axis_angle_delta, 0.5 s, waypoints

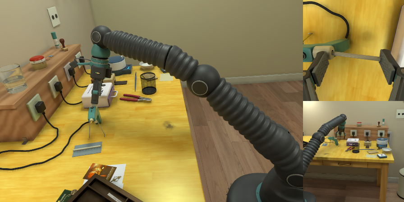R 733 250 93, 7 32 -94, 72 -67 -17, 78. Camera 95 628 489, 58 -63 -52, -77 -64 -8

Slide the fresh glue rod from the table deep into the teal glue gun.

position: 0.4 0.2 -1.5; rotation: -0.27 0.94 0.20 1.0; gripper: 6.9
